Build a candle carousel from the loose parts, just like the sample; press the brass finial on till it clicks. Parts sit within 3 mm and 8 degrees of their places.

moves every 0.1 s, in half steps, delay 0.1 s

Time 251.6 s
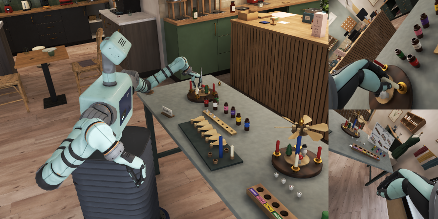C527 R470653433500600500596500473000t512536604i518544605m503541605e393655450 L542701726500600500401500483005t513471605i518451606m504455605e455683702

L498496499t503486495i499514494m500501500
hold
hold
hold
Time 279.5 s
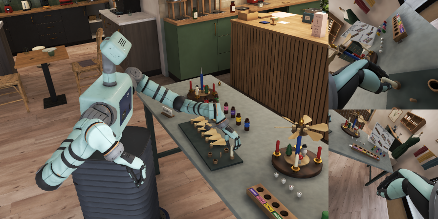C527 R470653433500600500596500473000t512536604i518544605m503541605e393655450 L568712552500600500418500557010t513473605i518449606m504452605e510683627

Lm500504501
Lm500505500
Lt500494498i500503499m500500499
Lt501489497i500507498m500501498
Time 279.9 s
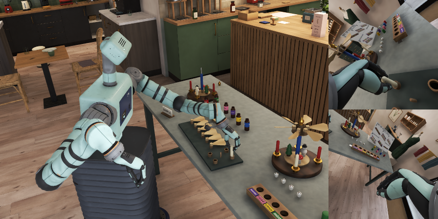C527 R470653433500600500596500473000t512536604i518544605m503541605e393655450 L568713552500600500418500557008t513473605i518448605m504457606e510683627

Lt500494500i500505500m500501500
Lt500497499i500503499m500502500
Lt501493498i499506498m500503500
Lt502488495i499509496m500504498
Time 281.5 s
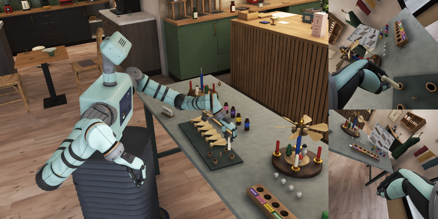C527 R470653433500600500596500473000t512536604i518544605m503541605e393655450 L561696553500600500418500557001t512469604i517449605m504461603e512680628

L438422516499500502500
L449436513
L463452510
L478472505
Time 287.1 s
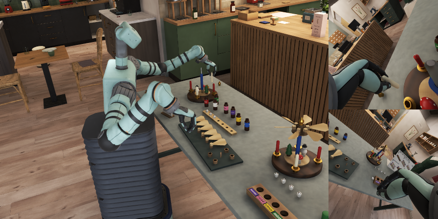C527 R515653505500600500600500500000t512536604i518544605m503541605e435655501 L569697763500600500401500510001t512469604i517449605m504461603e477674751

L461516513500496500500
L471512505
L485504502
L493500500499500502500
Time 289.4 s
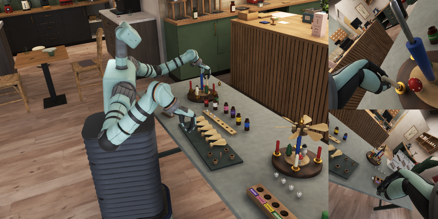C527 R515653505500600500600500500000t512536604i518544605m503541605e435655501 L563704765502600495400502508001t512469604i517449605m504461603e472679752

L498508499e504510490
L497508501
L497508501
hold
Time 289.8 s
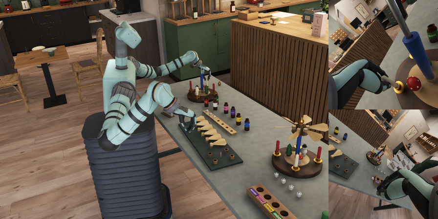C527 R515653505500600500600500500000t512536604i518544605m503541605e435655501 L563706765502600495400502508001t512469604i517449605m504461603e472680751

L500500500
hold
L497498501
Lt503491497i500510497
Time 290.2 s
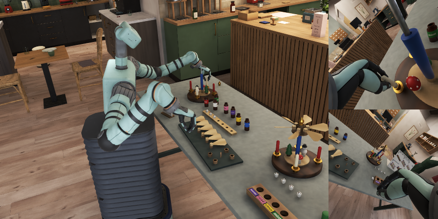C527 R515653505500600500600500500000t512536604i518544605m503541605e435655501 L563707765502600495400502508001t512469604i517449605m504462603e472680751

Lt501496499i500505499
Lt500501500i500499500
Lm500499500
Lt500502500i500498500m500497500
Lt500502500i500498500
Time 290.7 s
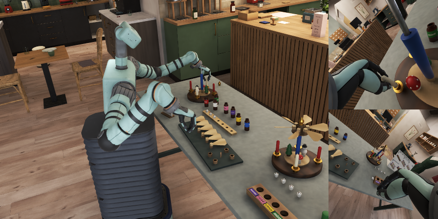C527 R515653505500600500600500500000t512536604i518544605m503541605e435655501 L563707765502600495400502508005t512471604i518447605m504461603e472680751

Lt500504500i500496500m500495501
Lt500506500i500494500m500487502
Li500496500m500486502
Li500499500
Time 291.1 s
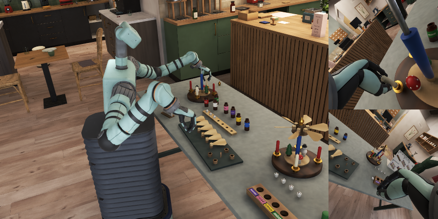C527 R515653505500600500600500500000t512536604i518544605m503541605e435655501 L563707765502600495400502508019t512477604i518441605m504448605e472680751

Li500502500
hold
L497494501m500499500
L497484501
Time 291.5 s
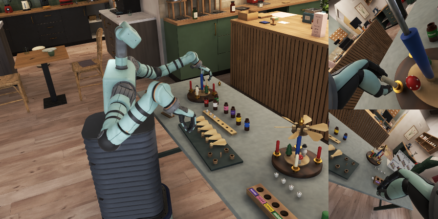C527 R515653505500600500600500500000t512536604i518544605m503541605e435655501 L563706765502600495400502508021t512478604i518444605m504444605e472680751

L500474500
L500460500
L497450501t500501500i500499500m500498500
L492454502t500504500i500496500m500495500
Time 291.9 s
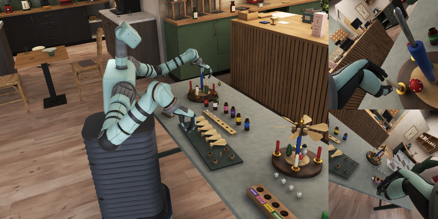C527 R515653505500600500600500500000t512536604i518544605m503541605e435655501 L563699765502600495400502508021t512478604i518444605m504444605e473677753

L486462503500498500500
L466470509
L442474513500496500500
L419480520500494500500
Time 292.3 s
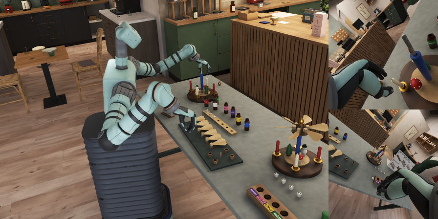C527 R515653505500600500600500500000t512536604i518544605m503541605e435655501 L554692767502600496400502505029t512481604i518440605m504439605e466675757

L405488523500494500500
L400496524500494500500e410510524
L401500523501494503500e409512516
L401504523501494503500e410510512
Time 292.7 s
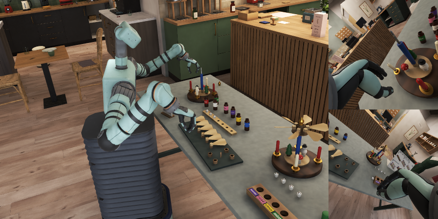C527 R514653505500600500600500500000t512536604i518544605m503541605e435655501 L533691772502600497400502501029t512482604i518440605m504439605e446677762

L401508523501494503500e408512504
L399510522501494503500e409512498
L399512522501494503500e412514490
L400514520499494502500
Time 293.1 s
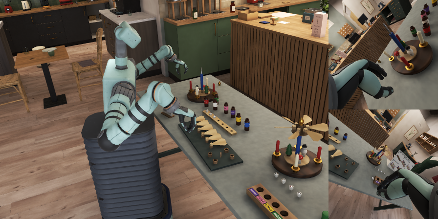C527 R515653505500600500600500500000t512536604i518544605m503541605e435655501 L514694776502600498400502497029t512482604i518440605m504439605e426681761

L400516520501492503500
L400518520502494501500
L400520520502494501500e424522464
L401522518501492503500e429522458
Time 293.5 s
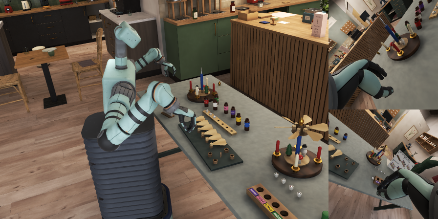C527 R514653505500600500600500500000t512536604i518544605m503541605e436655501 L490698780502600499400502491029t512482604i518440605m504439605e408685755

L402524517501494503500e432518455
L401526516501494503500e432516450
L402530514501492503500e437516446
L404532510e445518442
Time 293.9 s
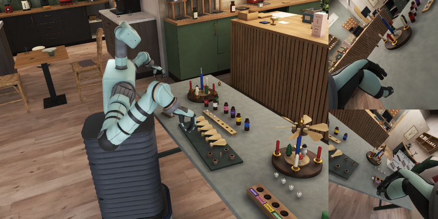C527 R514653505500600500600500500000t512536604i518544605m503541605e436655501 L468705783501600499401501486029t512482604i518440605m504439605e393689743

L407536505502494501500
L425536500502494501500
L447530498499496502500
L471520498
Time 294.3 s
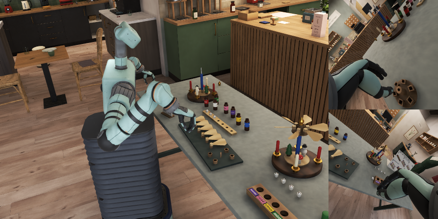C527 R514653505500600500600500500000t512536604i518544605m503541605e436655501 L455711782501600500401501483029t512482604i518440605m504439605e385693731

hold
hold
L500498500
hold
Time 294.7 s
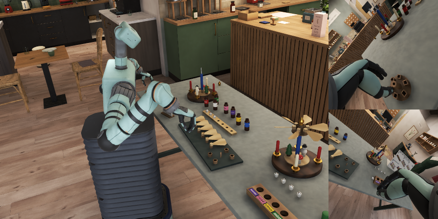C527 R514653505500600500600500500000t512536604i518544605m503541605e436655501 L453713782500600499402500483029t512482604i518440605m504439605e384693730

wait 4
L501500503
hold
hold
L501508498502498501500t501499500i500502500
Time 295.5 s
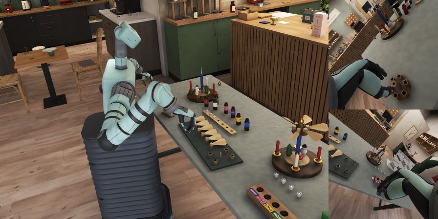C527 R514653505500600500600500500000t512536604i518544605m503541605e436655501 L453713782500600499402500483029t512482604i518440605m504439605e385693730

L503520499i500501500
L503528499t501495499i500504499m500501500e515524483
L501534498t500499500i500502500m500502500
L501530498t500499500m500501500
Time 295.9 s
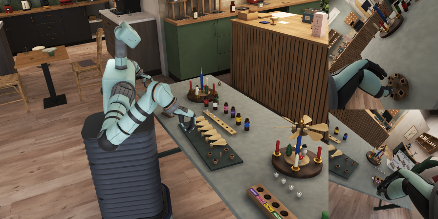C527 R514653505500600500600500500000t512536604i518544605m503541605e435655501 L454719782500600500402500482025t513479604i518443605m504440605e387697727

L500522500t500495499i500504499m500502499
L499510502t500501500i501500500m500501500
Lt500497500i500503500m500501500
Lt500501501i500499501
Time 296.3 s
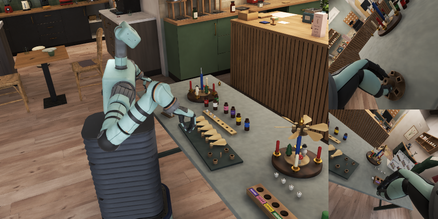C527 R514653505500600500600500500000t512536604i518544605m503541605e435655501 L454722782500600500402500482022t513478604i518444605m504442605e388699726

L500498500
Lt500495499i500504499m500502500
Lt500496500i500505500m500504500
Lt500496500i500505500
Li500504500m500504500
Lt500503501i500499500m500504501
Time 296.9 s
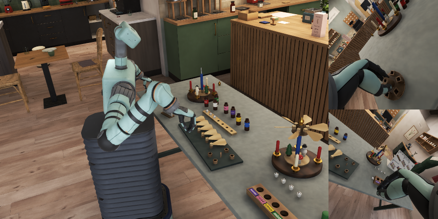C527 R514653505500600500600500500000t512536604i518544605m503541605e435655501 L454722782500600500402500482015t513475604i518448606m504445605e388699726

Lt500503500m500504500
Lt500502500m500505500
Lm500505500
Lm500505500
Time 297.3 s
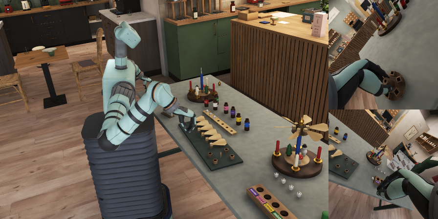C527 R514653505500600500600500500000t512536604i518544605m503541605e435655501 L454722782500600500402500482016t513477605i518447606m504450605e388699726

Lm500505500
Lm500505500
Lt500497500i500502500m500501500
Lt500493499i500505499m500501499
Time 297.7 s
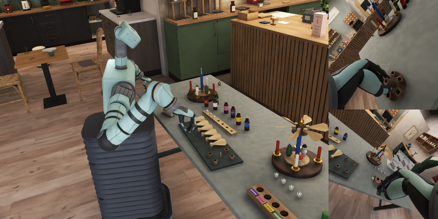C527 R514653505500600500600500500000t512536604i518544605m503541605e435655501 L454722782500600500402500482013t513477605i518447606m504456606e388699726

Lt500492499i500506499m500501499
Lt500493498
Lt501493498i499506498m500502499
hold
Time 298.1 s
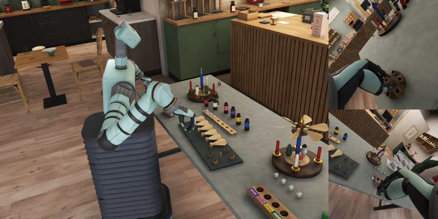C527 R514653505500600500600500500000t512536604i518544605m503541605e435655501 L454722782500600500402500482008t512473604i518449606m504456605e388699726

Li499507498
L500496500t502491498i500508498m500502500
L500490500
L505480503500502500500t502490497
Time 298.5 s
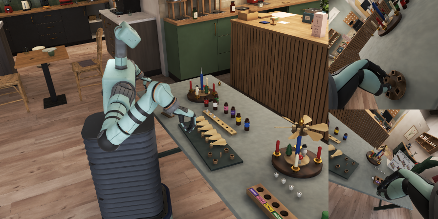C527 R514653505500600500600500500000t512536604i518544605m503541605e435655501 L454722782500600500402500482007t512473604i518449606m504458604e388698726

L526470507500506500500i499509497
L549462509500508500500t502490497e522486547
L568452505500510500500i499510496m500501499e532482558
L578444497500512500500e538474564
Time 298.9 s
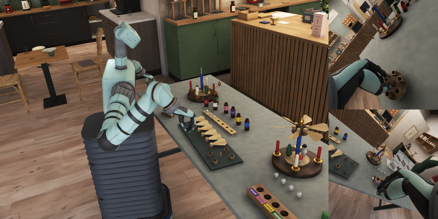C527 R514653505500600500600500500000t512536604i518544605m503541605e436655501 L462715783500600500401500486006t513472604i518449606m504458604e392695736

L581440487501514498500t502490497e541470563
L580438482501514498500t502489497e544468561
L580440477498514499500i499511497e548464559
L580440474498514499500t502488496i499512496e552462556
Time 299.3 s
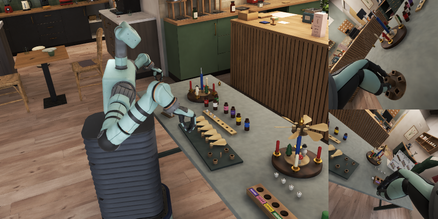C527 R514653505500600500600500500000t512536604i518544605m503541605e436655501 L482701780499600500400499498006t512472604i518449606m503459604e402687750

L577442471499512497500t502487496e555460551
L577442468499512497500e558460546
L576442465501514498500e563458542
L577444463500514500500e568454538
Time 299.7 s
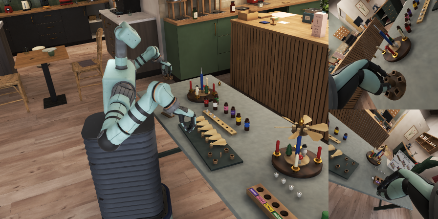C527 R515653505500600500600500500000t512536604i518544605m503541605e436655501 L498690774500600500400500507005t512472604i519449606m503459604e415678761

L578444462498514499500
L576444462499514497500
L575446460499514497500
L576448458499514497500e576454514
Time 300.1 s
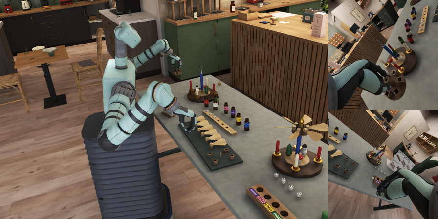C527 R515653505500600500600500500000t512536604i518544605m503541605e435655501 L515679766499600501402499518005t512472604i519449606m503459604e430665768

L577450456499514497500e580456508
L578452455499514497500t504488496i498513495e582456502
L579454453499514497500e587464493
L579460453499514497500e595476484
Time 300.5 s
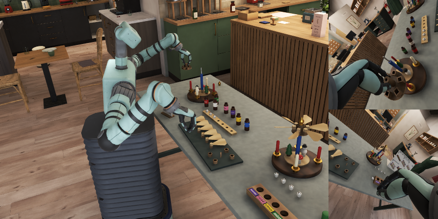C527 R515653505500600500600500500000t512536604i518544605m503541605e435655501 L533668756499600501404499528005t512472604i518449606m503459604e449655769

L578470455499512497500e593490476
L573480456499512497500e587504470
L552494466499510497500e560506476
L530506479e533508485
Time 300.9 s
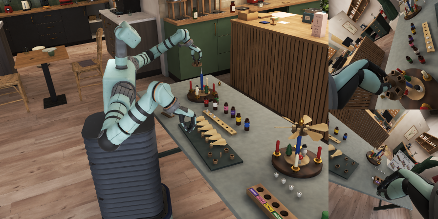C527 R515653505500600500600500500000t512536604i518544605m503541605e435655501 L551663747500600500407499537005t513472604i517449606m503459604e466654764

L514508490499504497500e518512490
L505508496e511514493
L501504498
hold
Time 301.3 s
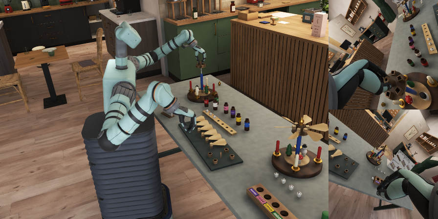C527 R514653505500600500600500500000t512536604i518544605m503541605e435655501 L553665745500600500408500538005t513472604i517449606m503459604e468656763

hold
hold
Lt501487496m500499501
hold
hold
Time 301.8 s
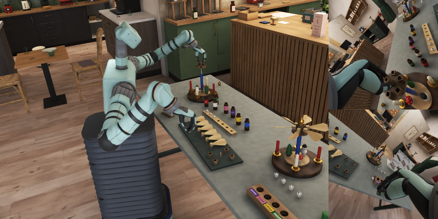C527 R515653505500600500600500500000t512536604i518544605m503541605e435655501 L553665745501600500408501538006t513472604i517449606m503459604e468656763

hold
hold
L496496500
hold
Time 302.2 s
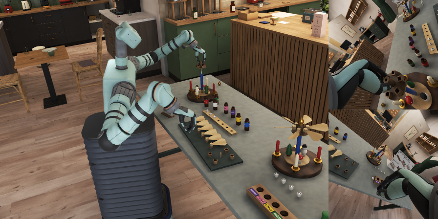C527 R515653505500600500600500500000t512536604i518544605m503541605e435655501 L553665745501600500408501538006t512472604i517449606m503458604e468656763

hold
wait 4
L499500502498500499500
L500504504493502496500
L499506506493502496500
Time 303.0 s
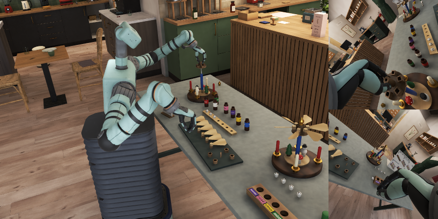C527 R515653505500600500600500500000t512536604i518544605m503541605e435655501 L553666746502600497408503539006t512472604i517449606m503458604e468657763

L498508503497502498500
L499508502
L497508501
L497508501
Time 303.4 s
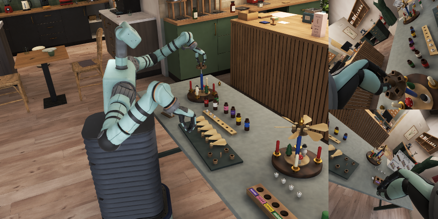C527 R515653505500600500600500500000t512536604i518544605m503541605e435655501 L553668746503600496408504540006t512472604i517449606m503458604e467659763

L497508501
L497508501
L497508501
L497508501
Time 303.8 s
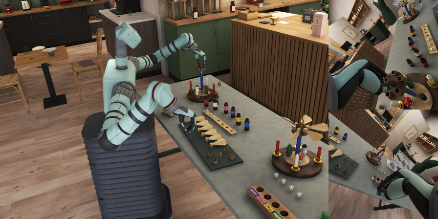C527 R515653505500600500600500500000t512536604i518544605m503541605e435655501 L553671746503600496408504540006t512472604i517449606m503458604e466660763

hold
hold
hold
L498510499
L498524499
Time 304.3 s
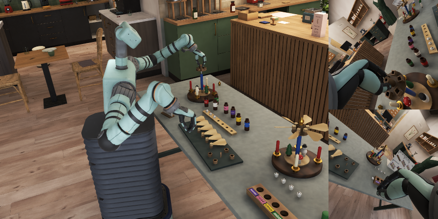C527 R515653505500600500600500500000t512536604i518544605m503541605e435655501 L553672746503600496408504540006t512472604i517449606m503458604e466661762

L497524501
L497518501
L497512501
L497508501
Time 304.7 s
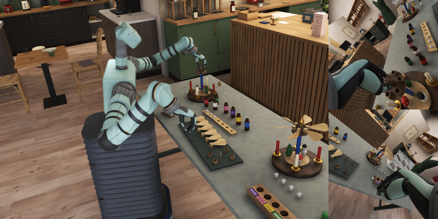C527 R515653505500600500600500500000t512536604i518544605m503541605e435655501 L553678746503600496408504540006t512472604i517449606m503458604e465664762

hold
Lt503488497
hold
hold
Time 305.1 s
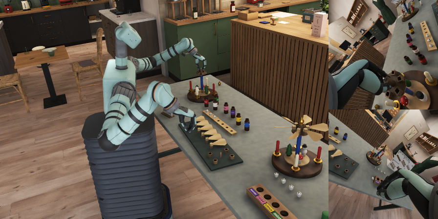C527 R515653505500600500600500500000t512536604i518544605m503541605e435655501 L553678746503600496408504540006t513472605i517449606m503458604e465664762

L499500502
L497504501
hold
Lt502491497i500510497
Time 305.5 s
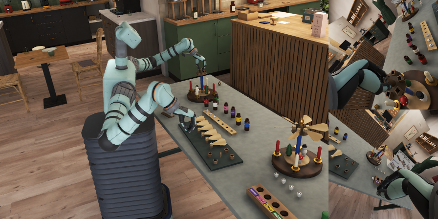C527 R515653505500600500600500500000t512536604i518544605m503541605e435655501 L553679746503600496408504540006t513472605i517449606m503458605e464665762

Lt501497499i500503499
Lt500501500i500499500
Lt500501500m500498500
Lt500502500i500498500m500497500
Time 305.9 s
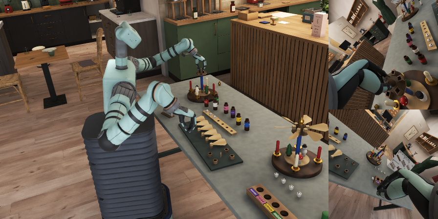C527 R515653505500600500600500500000t512536604i518544605m503541605e435655501 L553679746503600496408504540008t513474605i518447606m503458605e465665762

Lt500503500i500498500m500496500
Lt500506500i500495499m500492500
Lt500505500i500495500m500488501
Lt500502500i500498500
